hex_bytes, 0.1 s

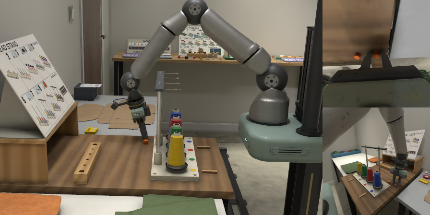R -53 536 1519, 26 97 1, -3 0 100, 29. Camera 1353, 1 27 96, 100 -2 0

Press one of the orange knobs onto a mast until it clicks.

800800800800800800EA3
